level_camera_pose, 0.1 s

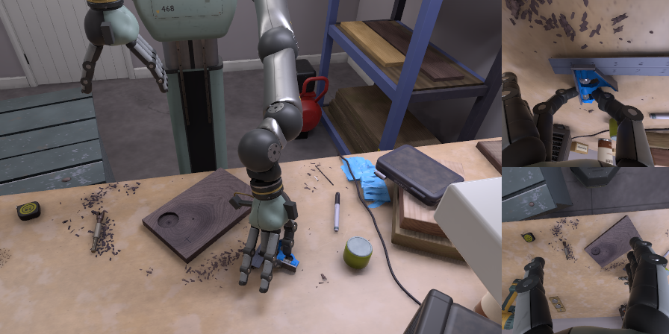R -248 338 650, 0 100 0, 98 0 18, 126, tips 0 -75 145, 23 74 147, 0 74 147, -23 74 147. L 66 611 436, 21 93 -29, 59 12 80, 18, tips 0 19 144, 23 -99 133, 0 -17 146, -23 -97 135. Camera 632, 0 65 76, 100 0 0
R438584412500600500598500518126t500500500i500500500m500500500r500500500 L516653359521593471559512580018t500500500i500500500m500500500r500500500

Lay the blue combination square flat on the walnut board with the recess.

L516650359521593471559512580003t500483493i500506505m500528486r500507505
